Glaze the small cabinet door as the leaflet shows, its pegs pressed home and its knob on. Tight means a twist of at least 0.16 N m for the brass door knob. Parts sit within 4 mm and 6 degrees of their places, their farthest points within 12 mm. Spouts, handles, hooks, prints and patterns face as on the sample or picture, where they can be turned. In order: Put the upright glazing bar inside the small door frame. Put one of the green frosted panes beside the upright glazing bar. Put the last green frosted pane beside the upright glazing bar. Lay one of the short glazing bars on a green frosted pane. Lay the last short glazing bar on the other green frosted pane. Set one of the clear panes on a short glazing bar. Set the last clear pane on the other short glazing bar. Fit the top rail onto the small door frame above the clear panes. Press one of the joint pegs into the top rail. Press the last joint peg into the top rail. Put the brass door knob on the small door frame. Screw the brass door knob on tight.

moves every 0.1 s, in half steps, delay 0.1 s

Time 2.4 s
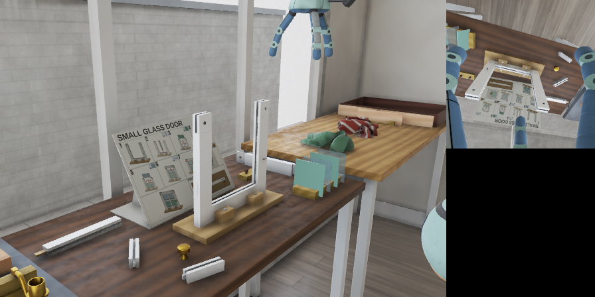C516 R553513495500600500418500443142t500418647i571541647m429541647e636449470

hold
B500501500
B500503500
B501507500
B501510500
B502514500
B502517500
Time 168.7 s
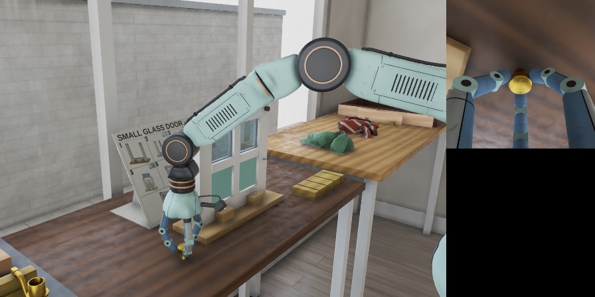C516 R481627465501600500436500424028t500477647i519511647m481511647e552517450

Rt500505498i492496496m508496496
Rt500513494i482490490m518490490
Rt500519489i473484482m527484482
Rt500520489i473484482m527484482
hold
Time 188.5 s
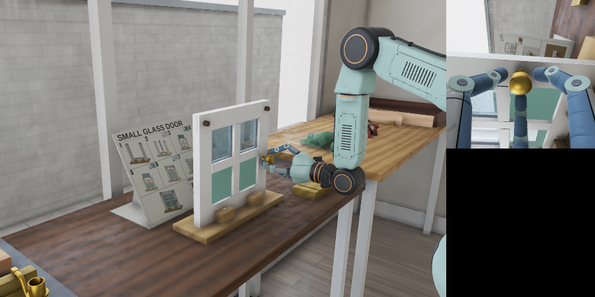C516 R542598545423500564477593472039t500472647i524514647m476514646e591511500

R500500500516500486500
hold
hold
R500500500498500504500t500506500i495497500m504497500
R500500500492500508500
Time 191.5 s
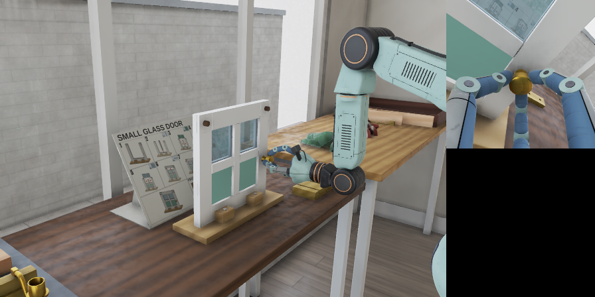C516 R542598546423501564564500577024t500480646i518510646m483511646e591511500

R500500498417500569500
R500500498417500569500
R500500498415500569500
R500500500415500569500
R500500500421500563500
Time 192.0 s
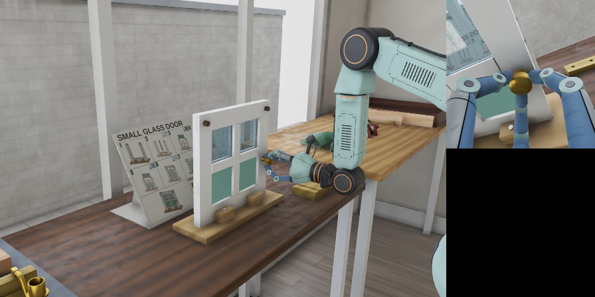C516 R542598546423500564534585540024t500480646i518510646m483511646e591511500

R500500498452500540500
Rm524483483
hold
R500500500500500500500
hold
Rt500517492i481487489m518486488
R500500500506500494500t500506498i493495497m507495497
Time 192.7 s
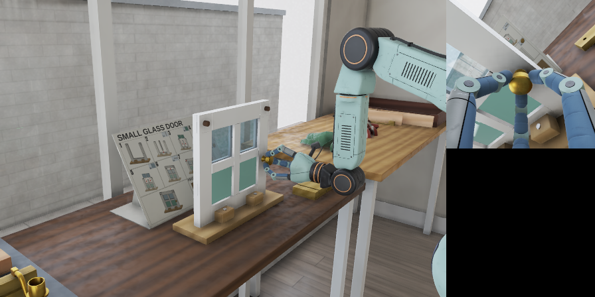C516 R542598546423500564511599512024t500480646i518510646m483511646e591511500

R500500500518500484500t500499500i501500500m499501500
R500500500544500464500t500497500i503501500m498502500
R498500500566498445500t500495500i504502500m496503500
R498500500577500437500t500494500i505503500m495503500
R500500500579500437500t500496500i504503500m496502500
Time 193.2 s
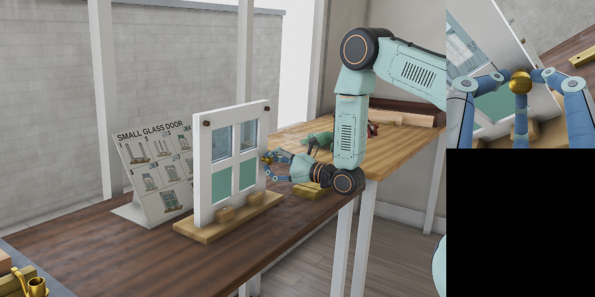C516 R541598545423500564535584541031t500476647i521512647m481512646e591511500

R500500500581500435500i502501500
R500500500581500435500m499500500
R500500500581500433500
R500500500581500433500
R500500500579500435500
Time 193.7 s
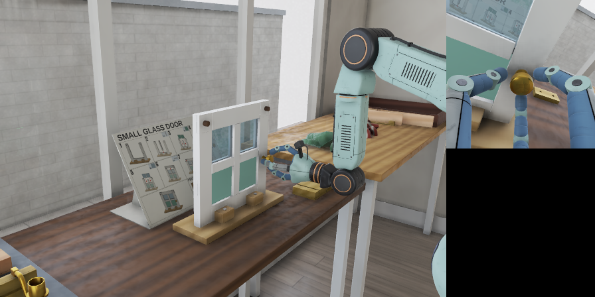C516 R541598545423500564564493577039t500472647i524514647m477514646e591511500

R502500500579500435500
R500500500579500437500
R500500500579500435500
R500500500581500435500
R500500500581500435500
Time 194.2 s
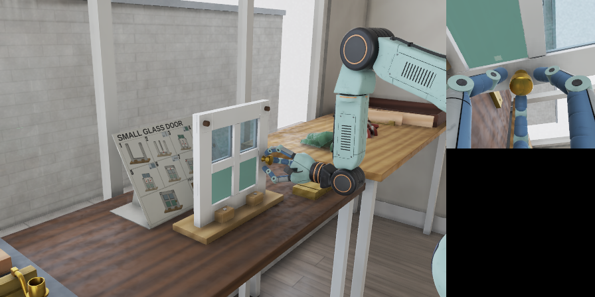C516 R541598546423501564537419545039t500472647i524514647m477514646e591511500

R500500500579500435500
R500500500579500435500
R500500500579500435500
R500500500579500435500
R500500500579500435500
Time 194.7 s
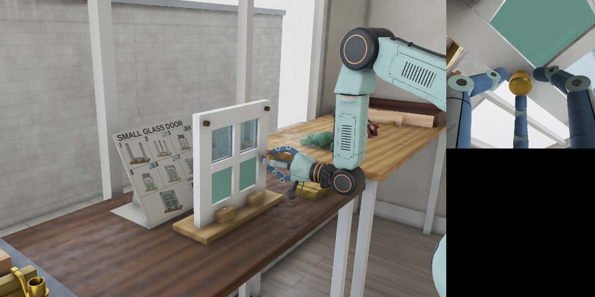C516 R541598546423500564478406474039t500472647i524514647m477514646e591511500

R500500500581500435500
R500500500581500435500
R500500500581500435500
R500500500579500437500
R500500500579500437500
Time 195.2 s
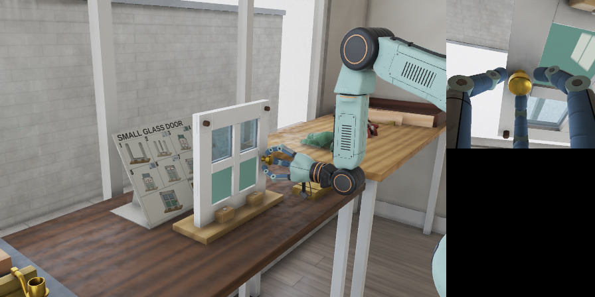C516 R541598545423500564437486424039t500472647i524514647m477514646e591511500

R500500500579500435500
R500500500579500435500
R500500500579500437500
R500500500579500437500
R500500500581500435500
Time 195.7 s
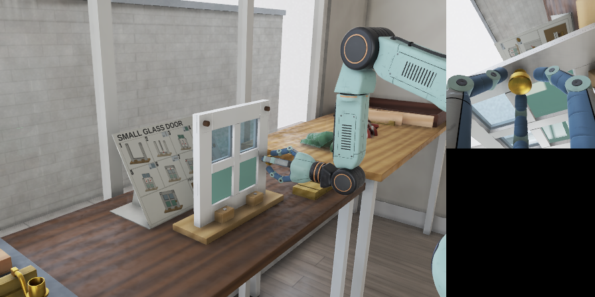C516 R541598545423500564453567442039t500472647i524514647m477514646e591511500

R500500500575500441500
R500500500546500462500
hold
R500500500502500498500
hold
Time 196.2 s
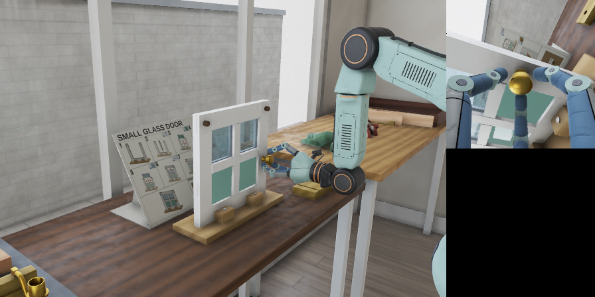C516 R541598545423501564488598485039t500472647i524514647m477514646e591511500

hold
R500500500498500504500t500506500i495498500m504497500
R500500500492500506500
R500500500484500512500t500506500i495497500m504497500
R500500500472500524500t500506500i496497500m504497500
R500502500450500542500t500501500i500499500m504497500
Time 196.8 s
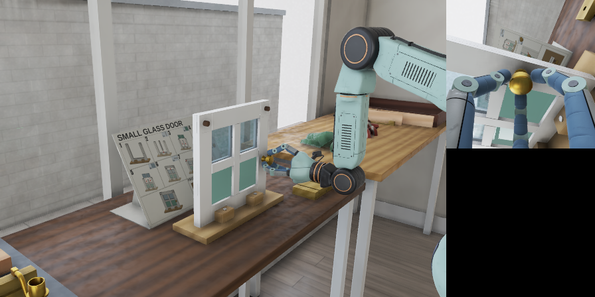C516 R541598545423500564481595477029t500478647i520512647m481511647e591511500

R500500500427500559500m502499500
R500500500417500565500t500510495i488494494m509495495
R500500500415500567500t500519491i478489488m518489489
R500502500415500569500t500525487i473485483m525484483
R500502500415500569500i474485484
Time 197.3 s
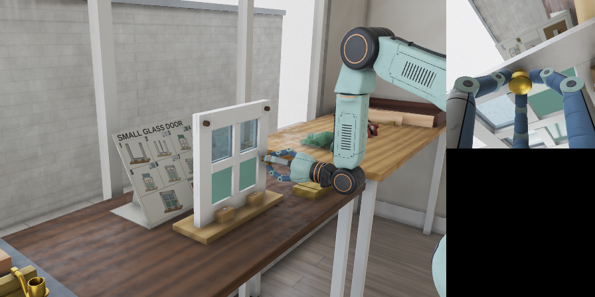C516 R541598546423500564443545431025t500479647i518510646m483511646e591511500

R500500500413500569500
R500500498415500567500t500523489i476485485
R500502498417500567500
R500502498417500569500
R500502498413500569500
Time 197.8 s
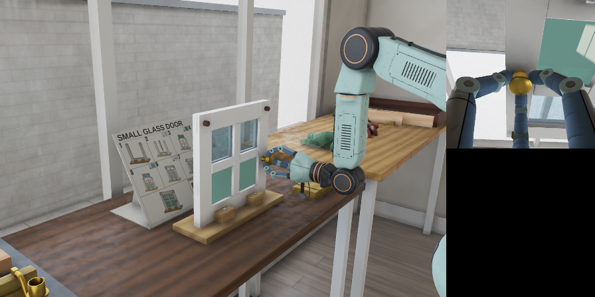C516 R541598546423500564445447435024t500480647i517510646m483511646e591511500

R500502498415498567500i474486484m523482484
R498502498415500569500
R500500500522500482500i472490484m520477484
R500498500558500453500i471494485m517473484
hold
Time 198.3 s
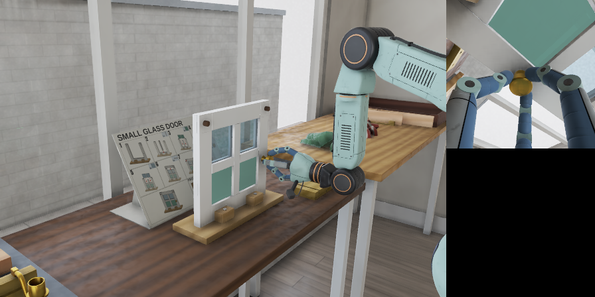C516 R541598545423501564470411466024t500480647i516508646m483514646e591511500

Ri477491486m523476482
hold
R502496504498500502500
R502496504490500508500
R504496504486500512500
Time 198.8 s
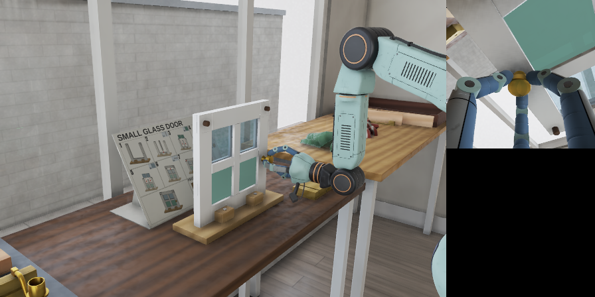C516 R541598545423501564469412464024t500480647i515508646m482513647e591511500

Ri477492486m523475481
R502498504498500504500
Ri475494486m522474481
hold
R502498504498500502500
R502498504490500510500t500522488i476495487m521473481
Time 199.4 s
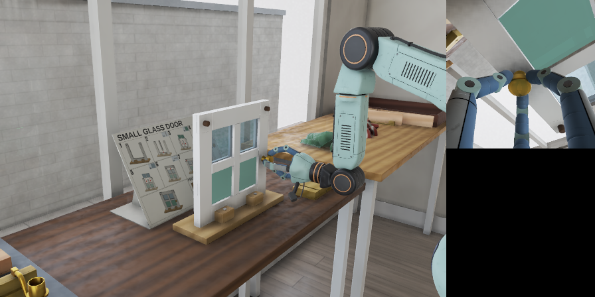C516 R541598545423501564473409469024t500480647i516507646m482513646e591511500

R502498504484500514500
Ri475497487m521472481
hold
Ri475499487m520471481
hold
R500500500500500500500
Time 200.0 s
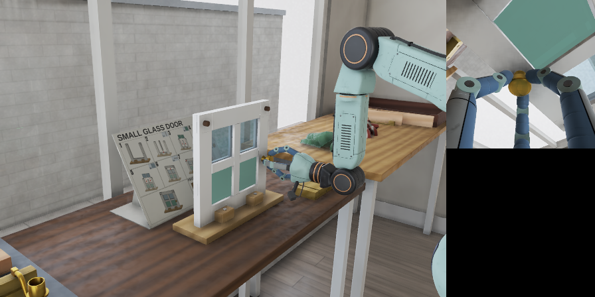C516 R541598545423501564478406475024t500480647i517507646m483514646e591511500

Ri475500488m519470481
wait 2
Rt500517492i482497492m518477486
Rt500506498i493500498m506493497
Rt500499500i501501500m499500500
Rt500497500i502502500m497501500
Rt500495500i504503500m496501500
Rt500488499i511508500m488504500
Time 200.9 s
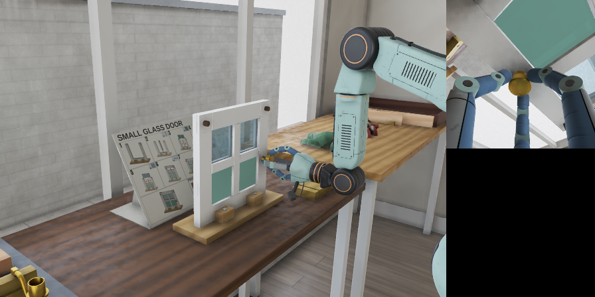C516 R541598545423501564478406475030t500477647i520508646m480515646e591511500

Ri510508500m490503500
Rt500494500i507506500m494501500
Ri502503500
Rm500499500
hold
R502498502506500496500m500499500
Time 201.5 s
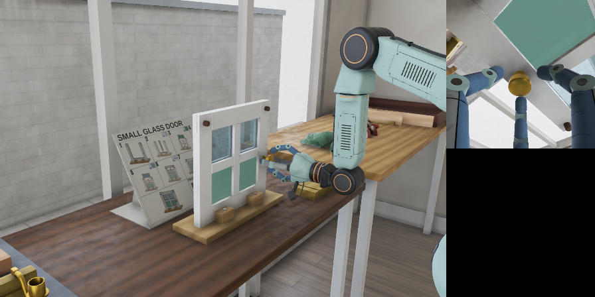C516 R541598545423501564478406475050t500467647i529516646m471517647e591511500

R504498502510500492500
R512498494
R522500484
R532500474
R538500468
